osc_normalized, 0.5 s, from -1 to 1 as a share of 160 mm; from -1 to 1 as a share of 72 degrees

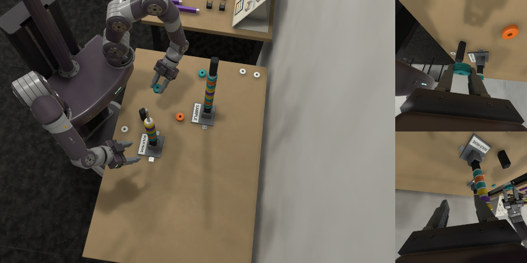R 415 -109 273, 26 65 -71, -93 37 -1, 60. L 259 201 168, 0 -70 -72, 100 5 -5, 36. Base. Camera 845 -329 1568, -21 32 -93, 78 63 4

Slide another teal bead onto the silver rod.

[0.001, -0.002, 0.000, 0.000, 0.000, 0.000, -0.27, 0.211, -0.223, 0.656, 0.007, -0.030, 0.040, 0.41, 0.000, 0.000, 0.000]
